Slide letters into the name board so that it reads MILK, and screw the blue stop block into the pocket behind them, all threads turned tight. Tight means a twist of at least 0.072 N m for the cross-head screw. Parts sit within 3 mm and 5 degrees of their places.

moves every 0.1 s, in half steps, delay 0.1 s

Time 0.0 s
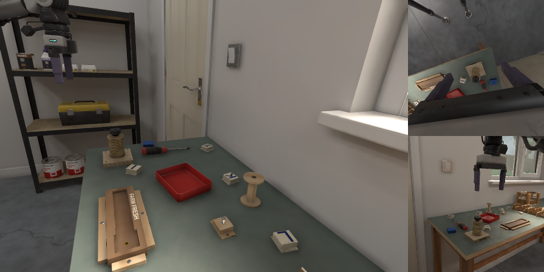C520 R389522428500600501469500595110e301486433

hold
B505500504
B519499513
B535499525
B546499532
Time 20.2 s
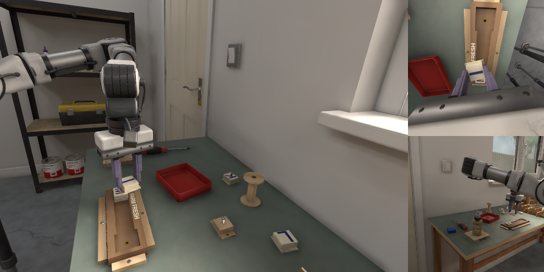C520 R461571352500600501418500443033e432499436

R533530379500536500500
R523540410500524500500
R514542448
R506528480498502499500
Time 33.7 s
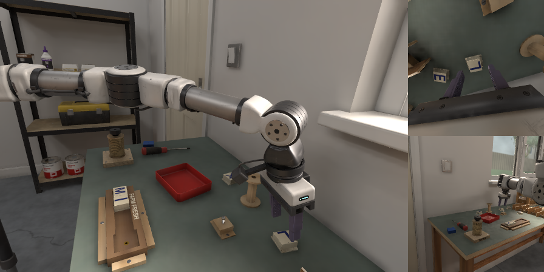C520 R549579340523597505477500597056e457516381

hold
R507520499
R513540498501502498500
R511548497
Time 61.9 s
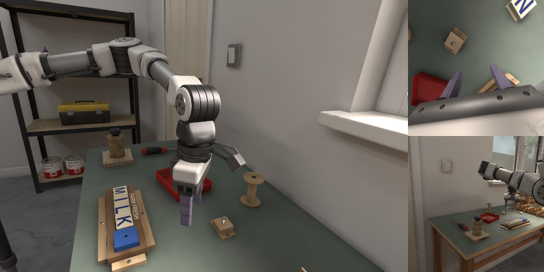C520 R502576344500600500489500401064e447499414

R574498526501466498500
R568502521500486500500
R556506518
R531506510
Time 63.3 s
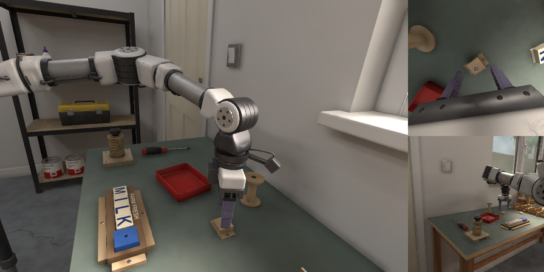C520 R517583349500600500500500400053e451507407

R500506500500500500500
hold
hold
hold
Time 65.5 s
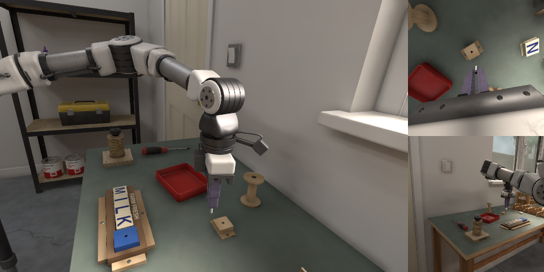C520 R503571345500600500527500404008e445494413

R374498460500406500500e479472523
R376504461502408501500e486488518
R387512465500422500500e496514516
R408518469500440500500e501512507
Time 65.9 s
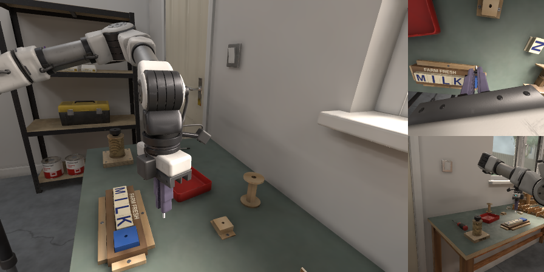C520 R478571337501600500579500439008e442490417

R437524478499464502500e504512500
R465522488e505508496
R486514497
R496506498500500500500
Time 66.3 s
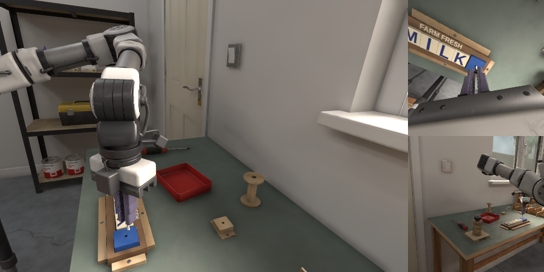C520 R466576334500600500591500458008e443492417

hold
hold
hold
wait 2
R498504499
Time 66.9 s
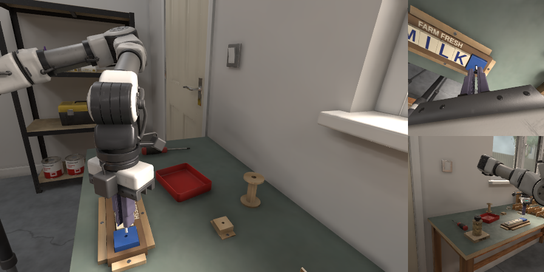C520 R466576333500600500591500458008e443493417

R498510499
R498514499
R500514500
hold
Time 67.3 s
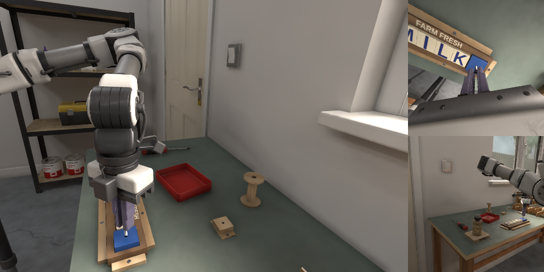C520 R466578333500600500591500458008e443494417

hold
hold
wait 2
R501512498
R501522498
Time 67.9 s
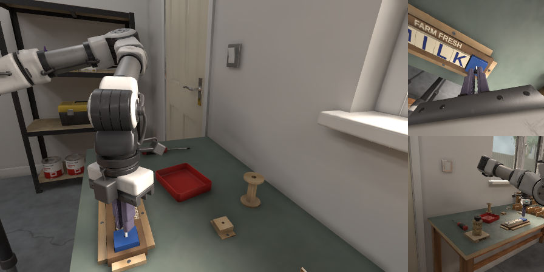C520 R466579333500600500591500458008e443494416

R500524500
R500516500
R500510500
R502506501
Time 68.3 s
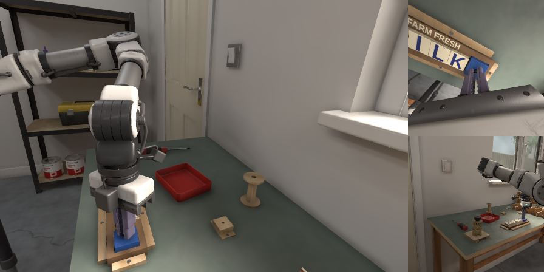C520 R466583333500600500591500458008e444496416

R502504501
hold
hold
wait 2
R500500500500524500500
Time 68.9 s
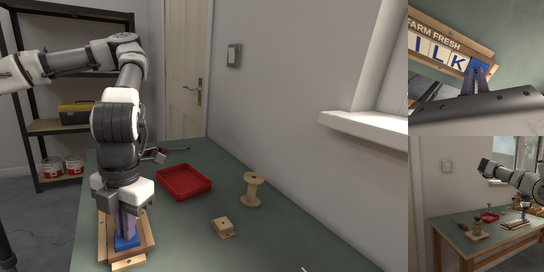C520 R466584333500600500591500458008e444496416

R500500500500552500500
R500500500500582500500
R501500498500602500500
R501500498499612502500
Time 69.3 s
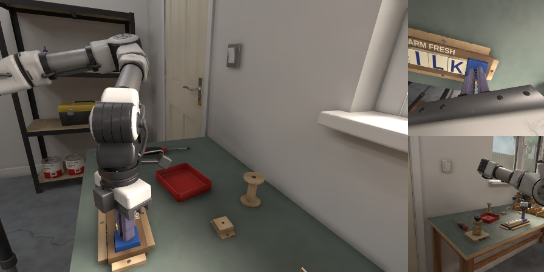C520 R466584333500600500565500424008e445498416

R501500498499614502500
R500500500497614501500
R500500500497614501500
R500500500499614502500
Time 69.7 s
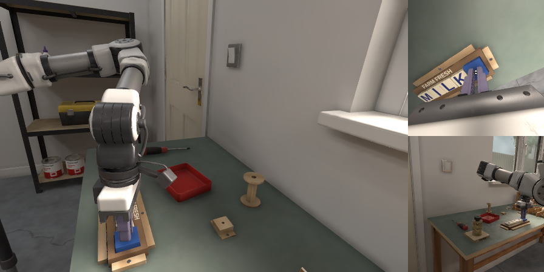C520 R466584333500600500490500401008e445501418

R498500499500614500500
R498500499499614502500
R498500499499616502500
R500500500499616502500
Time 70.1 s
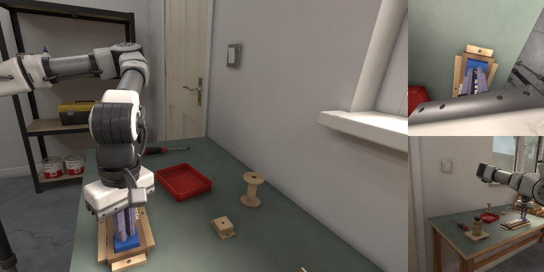C520 R466584333500600500421500439008e445504418

R500500500497614501500
R498500499499614502500
R498500499499614502500
R497500501499614502500
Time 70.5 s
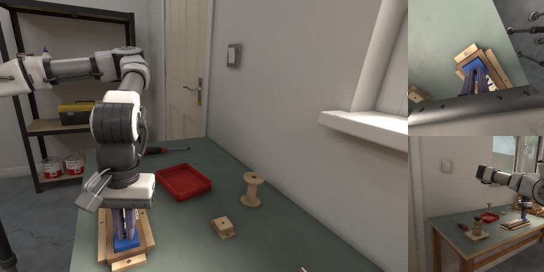C520 R466584333500600500401500516008e445506418

R499500502499614502500
R499500502499616502500
R500500500499616502500
R500500500499614502500
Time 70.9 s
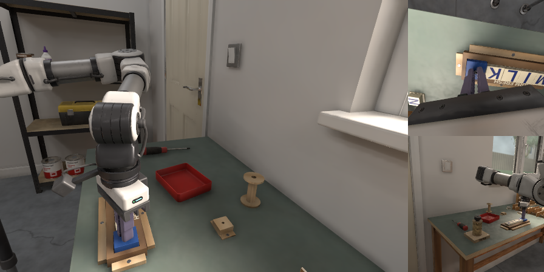C520 R466584333499600500444500583008e445507419

R499500502500614500500
R501500503500614500500
R502500501499616502500
R502500501499614502500
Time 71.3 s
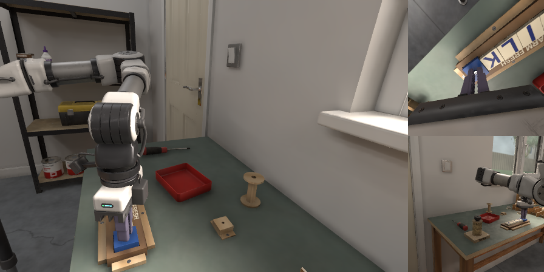C520 R466584333500600501522499598008e445509419

R500500500497608501500
R500500500498570499500
R500500500500528500500
hold
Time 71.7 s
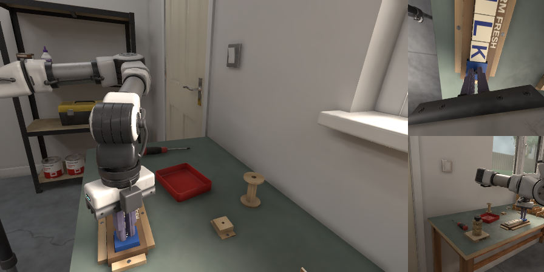C520 R466584333500600500574500567008e445509419

hold
R500500500500500500510
R500500500500500500508
hold
hold
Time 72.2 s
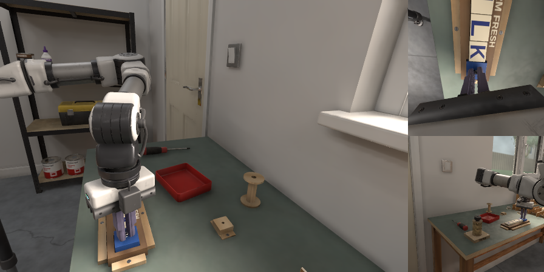C520 R466584333500600500574500567017e445509419

hold
hold
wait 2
R500500500500476500500
R500500500500448500500
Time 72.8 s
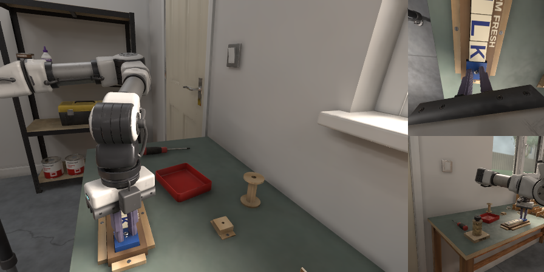C520 R466584333500600500571500571016e445509419

R500500500501418498500
R500500500501398498500
R500500500501388498500
R500500500500386500500
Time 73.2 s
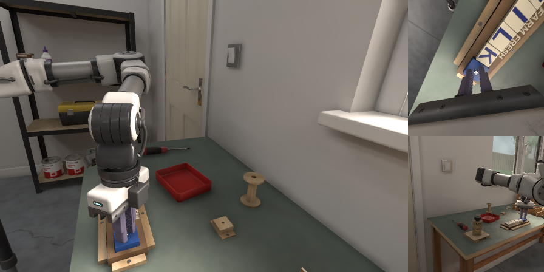C520 R466584333500600500511500599016e445508419

R500500500500386500500
R500498500500386500500e499500502
R500498500501386498500
R500500500501384498500
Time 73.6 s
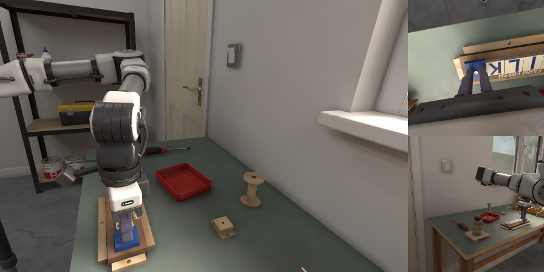C520 R466584333500600500436500577016e445507419

R500500500501386498500
R500500500500386500500
R500500500500386500500
R500500500500386500500
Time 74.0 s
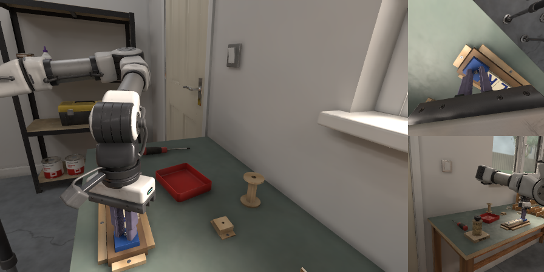C520 R466584333500600500400500506016e445505419

R500498500501386498500
R500498500501386498500
R500500500500386500500
R500500500500386500500
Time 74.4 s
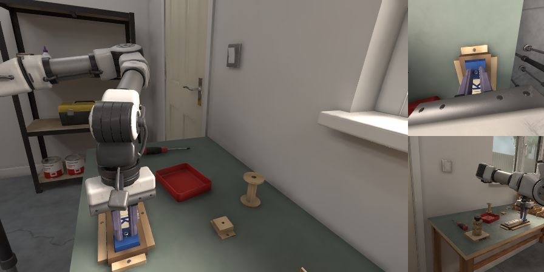C520 R466583333500600500427500432016e445503418

R500500500501384498500
R498500499501386498500
R498500499500386500500
R500498500500386500500e500492496
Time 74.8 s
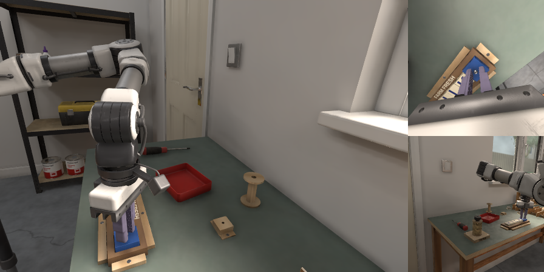C520 R466583333500600500500500400016e445500418

R502498501501386498500
R502500501501386498500
R500500500500386500500
R500500500500392500500
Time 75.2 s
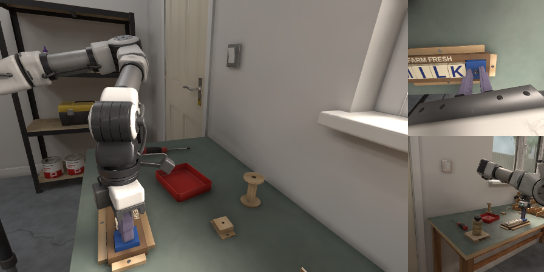C520 R466583333500600500572499431016e444497417

R500500500502430501500
R500500500500472500500
hold
R500500500500500500500
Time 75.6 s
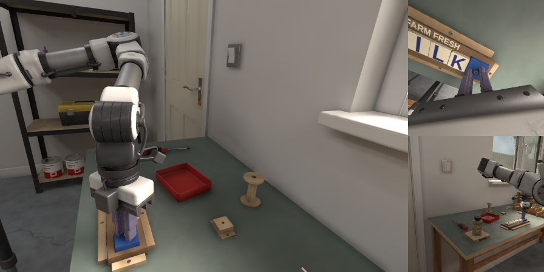C520 R466583333500600500590500457016e444496416

R500500500500500500484
R500500500
hold
hold
